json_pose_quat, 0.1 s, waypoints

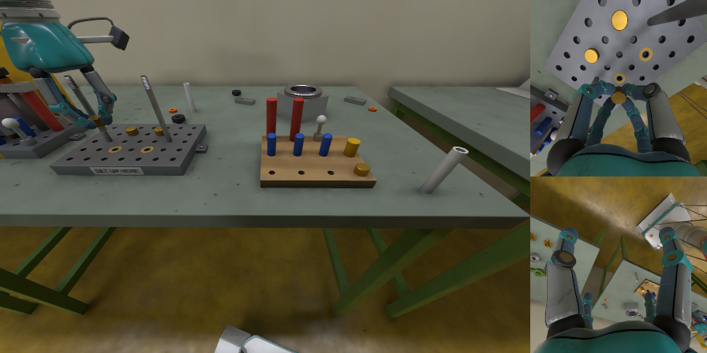R 313 -440 1195, 0 -1 -100, 0 100 -1, 126, tips 0 -73 123, 72 0 123, 0 72 123, -72 0 123. L 349 398 905, 0 0 -100, 30 -96 0, 16, tips 0 15 123, 15 0 123, 0 -14 123, -15 0 123. Base. Camera 157 26 1031, 71 23 -66, 31 -95 0
{"right": {"position": [0.313, -0.440, 1.195], "rotation": [0.002, -0.001, -1.000, 0.005], "gripper": 0.126, "thumb": [0.000, -0.073, 0.123], "index": [0.072, 0.000, 0.123], "middle": [0.000, 0.072, 0.123], "ring": [-0.072, 0.000, 0.123]}, "left": {"position": [0.349, 0.398, 0.905], "rotation": [0.002, 0.989, 0.149, 0.000], "gripper": 0.016, "thumb": [0.000, 0.015, 0.123], "index": [0.015, 0.000, 0.123], "middle": [0.000, -0.014, 0.123], "ring": [-0.015, 0.000, 0.123]}, "base": [0.000, 0.000, 0.000]}

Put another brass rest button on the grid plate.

{"right": {"position": [0.312, -0.441, 1.196], "rotation": [0.001, -0.001, -1.000, 0.000]}, "left": {"position": [0.349, 0.398, 0.877], "rotation": [0.000, 0.988, 0.152, 0.002], "gripper": 0.002, "thumb": [0.000, 0.005, 0.118], "index": [-0.001, 0.001, 0.115], "middle": [0.000, 0.001, 0.114], "ring": [0.000, 0.001, 0.115]}, "base": [0.001, 0.000, 0.000]}
